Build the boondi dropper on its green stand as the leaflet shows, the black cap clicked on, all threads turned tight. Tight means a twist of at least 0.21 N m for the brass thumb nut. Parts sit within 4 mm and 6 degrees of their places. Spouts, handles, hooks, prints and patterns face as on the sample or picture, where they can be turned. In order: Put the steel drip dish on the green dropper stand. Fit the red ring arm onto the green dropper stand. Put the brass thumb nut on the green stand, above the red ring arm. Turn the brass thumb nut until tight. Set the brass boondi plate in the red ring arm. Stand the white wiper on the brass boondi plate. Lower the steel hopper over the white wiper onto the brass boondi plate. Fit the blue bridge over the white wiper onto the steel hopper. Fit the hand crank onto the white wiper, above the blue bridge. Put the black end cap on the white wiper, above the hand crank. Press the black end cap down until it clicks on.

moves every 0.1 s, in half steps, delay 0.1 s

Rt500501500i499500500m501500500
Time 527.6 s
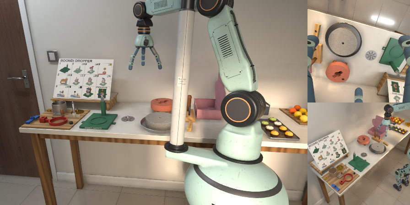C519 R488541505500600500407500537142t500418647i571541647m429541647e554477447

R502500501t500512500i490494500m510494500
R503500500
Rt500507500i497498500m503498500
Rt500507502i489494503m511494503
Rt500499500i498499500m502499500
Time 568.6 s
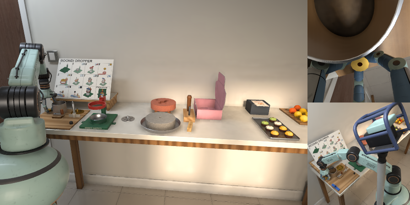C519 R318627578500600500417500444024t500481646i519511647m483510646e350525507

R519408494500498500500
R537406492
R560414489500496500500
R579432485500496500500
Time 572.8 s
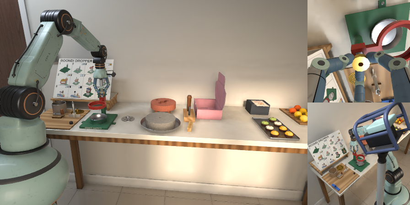C519 R418591560501600496428498431024t500483646i519512647m484512646e396491485

R500510500t501514493
R500510500t501514494
R500512500t501514494m521489488
R500512500t501514493
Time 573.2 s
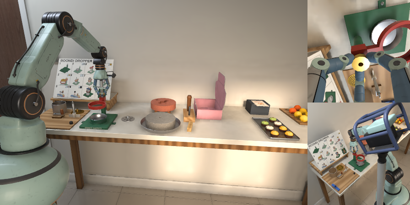C519 R418593560501600495428497431024t500483646i519512647m484511646e397493487

R500510500t501514494
R500500500t501513493
Rt501513494
Rt501513494
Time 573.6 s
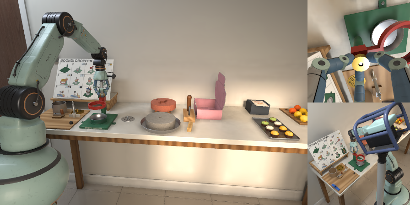C519 R418594560501600495428497431024t500483646i519512647m484512646e397493487

Rt501513494
Rt501513494
Rt502513494i477490489
Rt501512494i479491490m519490489
Rt501505498i490496496m509495496
Rt500499500i501500500m499500500
Rt500497500i502501500m498501500
Rt500496500i504502500m497502500
Rt500488500i508505499m491505500
Ri507504499m491504500
Ri503501499m494502500
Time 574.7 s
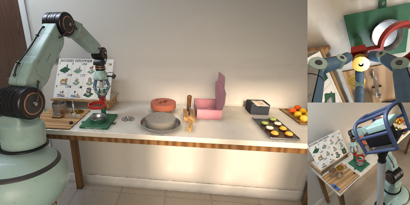C519 R418594560501600495428497431035t500477646i524515647m480514646e397493487

hold
R498500499502500501500
R498500496504500501500
R499500494507500500500
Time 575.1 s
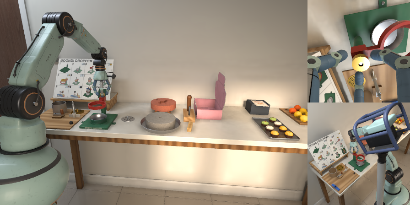C519 R418594560501600495428497431047t500469646i527516646m474516646e397493487

R499500494509500501500
hold
hold
Rt500501500i499499500m501499500
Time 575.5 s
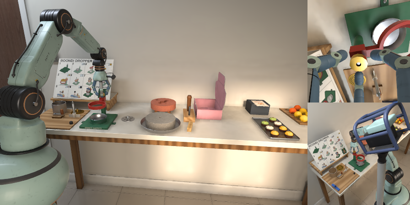C519 R418594559500600500428500430047t500469646i527516646m474516646e396490484

Rt500508500i493496500m506496500
Rt500504499i494496498m506496498
Rt500504500i496498500m504497500
Rt500504501i497498501m503498501
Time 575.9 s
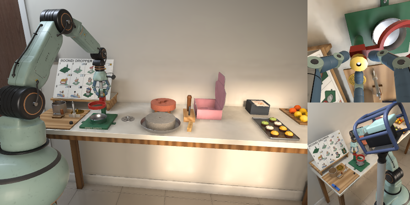C519 R418594559500600500428500430036t500474646i523513646m478513646e396490484

Rt500503501i498499501
Rt500504500i497498500m503498500
Rt500506498i493496497m508496497
Rt500511495i486492493m514492493
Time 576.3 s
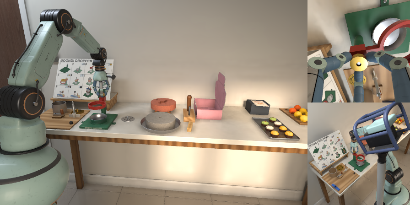C519 R418594559500600500428500430030t500477647i520512647m480511647e396490484

hold
Rt500509496i488493494m511494494
hold
Rt500510496i487492494m512493494
Ri486492494m513493494
R500500500500532500500t500516492i479488488m520489488
R500500500500578500500t500518492i478487487m521488488
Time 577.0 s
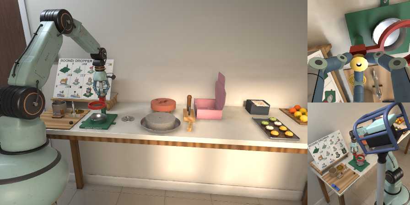C519 R418594559500600500428500430025t500479646i518511646m483510646e396491485

R500498500500604500500m521488487
R498498499500612500500
R498500499500612500500i477487486
R498500499500614500500
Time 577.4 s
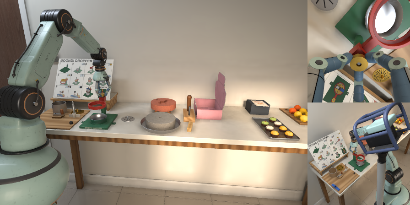C519 R418594559500600500400500491024t500479646i518510646m483509645e396491485

R498498499500612500500
R498498499499610502500
R498500499499614502500
R497500498500614500500
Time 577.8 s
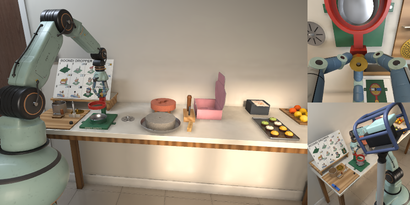C519 R418594559500600500427500568024t500479646i518510646m483509645e397491485

R497498498500612500500
R496498499500610500500
R496500499500612500500t500518491i479486487m522490487
R496500499500614500500
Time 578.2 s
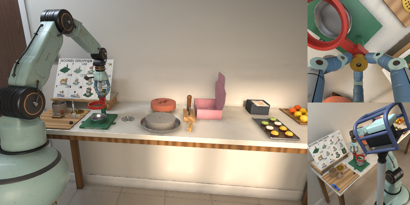C519 R418594559500600500501500600024t500480646i517511646m483509645e397491485

R497498500500612500500
R496498502500612500500
R496500502500612500500
R496498502500612500500
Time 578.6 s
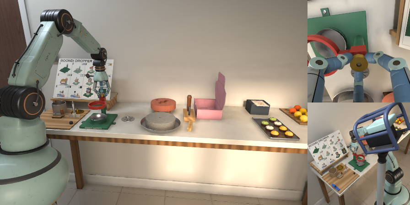C519 R418594559500600500575500566024t500480646i517510646m483510645e397491485

R496498502500612500500
R496500502500612500500
R498498503501612498500
R498498503501612498500
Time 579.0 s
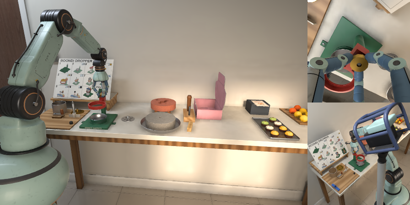C519 R418594559500600500599500488024t500480646i518511646m483510645e397491485

R499500502500612500500
R499500502500614500500
R499498502500612500500
R499498502500610500500t500515492i480487488m519489489
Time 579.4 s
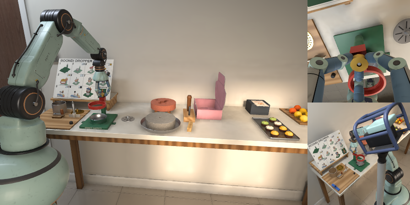C519 R417594559500600500558500418024t500480646i518511646m484510645e396491485

R499500502500582500500t500507497i490494496m509495496
R500500500500546500500t500499500i500501500m499500500
R500498500500516500500t500497500i502501500m498501500
R500500500500504500500m498501500
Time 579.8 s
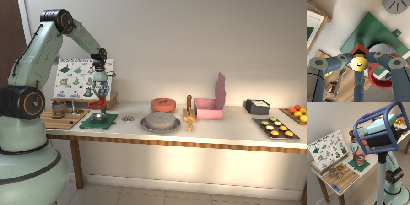C519 R417594559500600500501500400026t500479646i519511646m483511646e396491485

hold
R500500500500498500500t500498500i501501500m498501500
R500500500500466500500t500498500i502501500m498501500
R500500500500422500500m498501500
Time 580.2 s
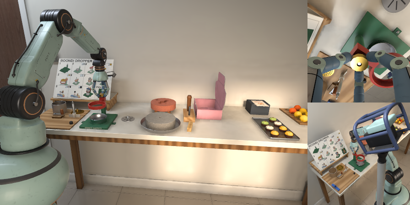C519 R417594559500600500500500400031t500477646i521512646m481512646e396491485

R500500500500398500500t500498500i502501500m497501500
R500500500500388500500
R500500500500390500500t500498501m497501501
R500500500502386501500
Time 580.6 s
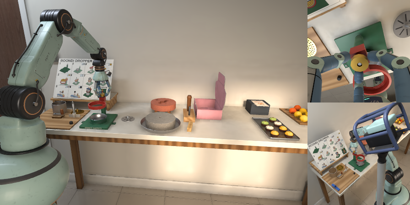C519 R417594559500600500563500422036t500474646i523513646m478513646e396491485

R500500500502386501500
R500500500500388500500
R500500500500390500500
R500500500500388500500
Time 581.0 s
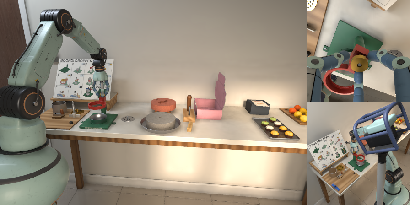C519 R417594559500600500600500495038t500473647i523513646m476514647e396491485

R500500500500386500500
R500500500500390500500
R500500500500390500500
R500500500500388500500
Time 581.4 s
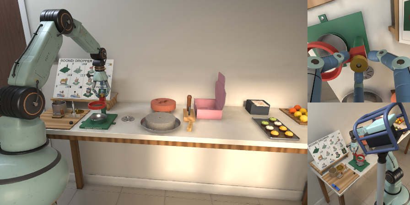C519 R417594559500600500571500571038t500473647i523513646m476514647e396491485

R500500500500390500500
R500500500500390500500
R500500500500388500500
R500500500500386500500
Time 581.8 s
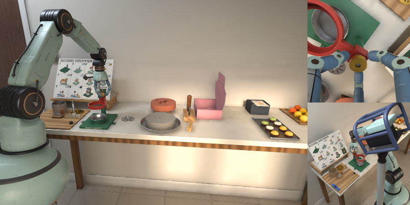C519 R417594559500600500496500600038t500473647i523513646m476514647e396491485

R500500500500390500500
R500500500500386500500
R500500500500388500500
R500500500500390500500
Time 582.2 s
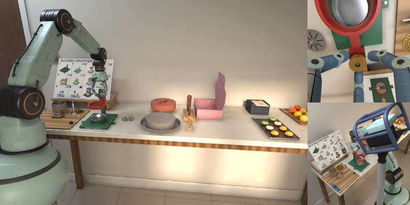C519 R417594559500600500422500563038t500473647i523513646m476514647e396491485

R500500500500390500500
R500500500500390500500
R500500500500390500500
R500500500500390500500t500503500i498499500m502499500
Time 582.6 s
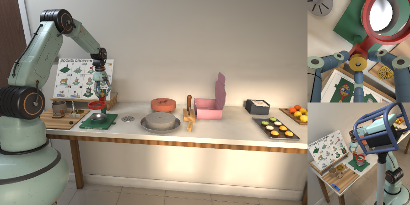C519 R417594559500600500401500485038t500473647i523513646m476514647e396491485

R500500500502396501500t500505500i496498500m505497500
R500500500502410501500t500505500
R500500500500440500500i496498500m504498500
Rt500505499i495497499m505497498
